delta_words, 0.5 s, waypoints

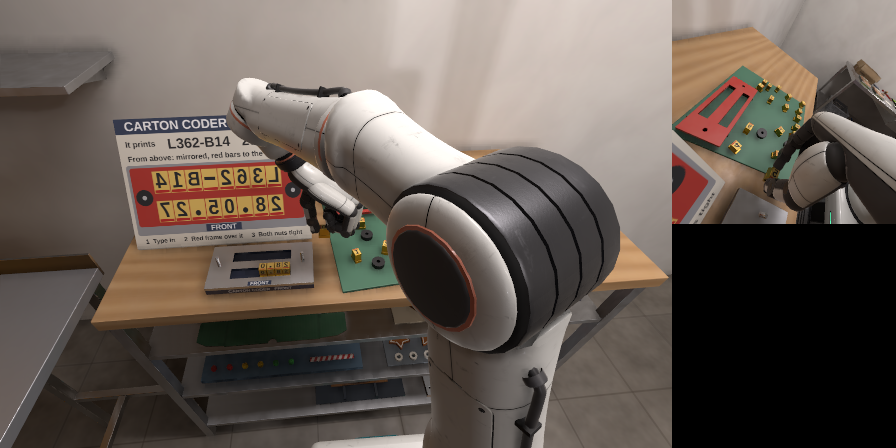R -12 490 507, -11 99 -1, 99 11 2, 10, tips 30 36 178, 30 72 175, 9 62 105, -14 57 94, -31 56 87. Base. Camera 593, 0 68 73, 100 0 0

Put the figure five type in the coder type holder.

R left 50 down 2 near 12 ccw 33 tipleft 2 close 10t500513497i499489495m500499500r500500500l500500500 B500500500
